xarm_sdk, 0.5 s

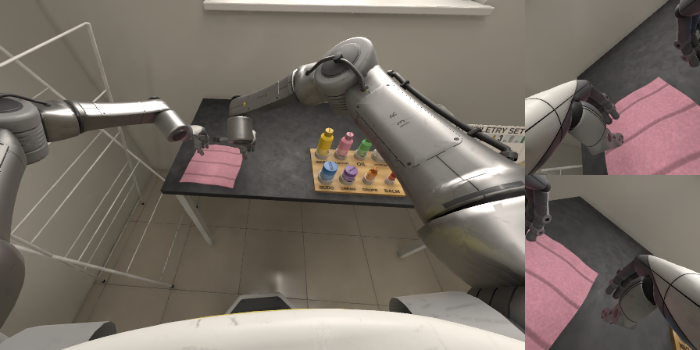R 716 27 97, 0 -1 -100, 98 -18 1, 25, tips 15 30 134, 25 71 135, 7 72 135, -11 72 131. L 749 210 97, 1 0 -100, -98 18 -1, 25, tips 15 -30 134, 25 -71 135, 6 -71 136, -11 -72 132. Base. Head -4 52. Camera 133 -3 690, 61 -4 -79, -7 -100 0
right.set_servo_cartesian([715.6, 26.5, 96.7, 179.6, 0.5, 79.6])
right.set_gripper_position(208)
right.move_thumb(15.1, 29.7, 133.9)
right.move_index(24.8, 70.9, 135.4)
right.move_middle(6.9, 71.7, 135.0)
right.move_ring(-11.4, 71.9, 131.3)
left.set_servo_cartesian([749.5, 210.2, 96.6, -179.5, 0.0, -100.3])
left.set_gripper_position(203)
left.move_thumb(15.2, -30.2, 134.3)
left.move_index(24.7, -71.2, 135.4)
left.move_middle(6.1, -71.0, 135.6)
left.move_ring(-11.1, -71.8, 131.5)
base.move(0.0, 0.0, 0.0)
head.move(-4.0, 52.0)

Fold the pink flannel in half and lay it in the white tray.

right.set_servo_cartesian([722.8, 78.4, 63.5, 178.0, 0.1, 78.1])
right.set_gripper_position(206)
right.move_thumb(15.3, 29.6, 133.9)
right.move_index(24.8, 70.4, 135.3)
right.move_middle(6.8, 70.8, 134.7)
right.move_ring(-11.4, 71.2, 131.3)
left.set_servo_cartesian([762.1, 262.8, 62.5, -178.2, -0.3, -101.9])
left.set_gripper_position(201)
left.move_thumb(15.3, -30.1, 134.3)
left.move_index(24.7, -70.4, 135.4)
left.move_middle(6.1, -71.1, 135.6)
left.move_ring(-11.1, -71.0, 131.4)
base.move(-0.1, 0.1, 0.0)
